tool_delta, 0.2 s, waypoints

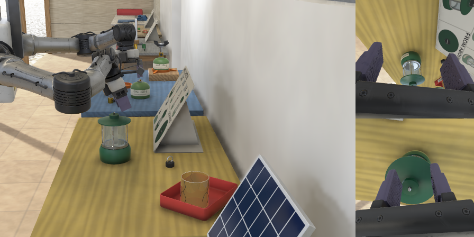R -189 432 1599, 33 94 12, 33 1 -95, 48. L -202 385 1894, 8 99 -14, 96 -11 -25, 94. Base. Camera 643, 0 29 96, 100 -1 0

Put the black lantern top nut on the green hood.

R526528534499498502500 L500500500 B500500500
